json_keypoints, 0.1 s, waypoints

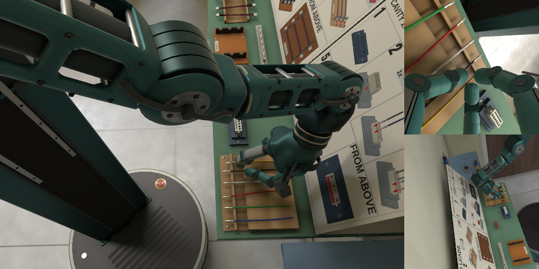R 243 290 829, -50 -39 -78, -86 30 40, 9, tips 0 -14 152, 11 6 151, -11 6 152. Base. Camera 362 77 1409, -36 30 -88, 71 70 -5
{"arm": {"points": [302.5, 336.3, 921.6, 255.3, 285.4, 822.7, 230.1, 294.2, 834.5], "thumb": [0.0, -13.8, 151.8], "index": [10.9, 6.3, 151.5], "middle": [-10.6, 6.1, 151.6]}, "base": [0.0, 0.0, 0.000]}

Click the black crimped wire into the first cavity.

{"arm": {"points": [300.5, 335.3, 919.6, 252.5, 284.4, 821.2, 229.2, 292.5, 832.0], "thumb": [0.0, -12.0, 151.2], "index": [8.8, 5.3, 150.3], "middle": [-8.6, 5.1, 150.3]}}
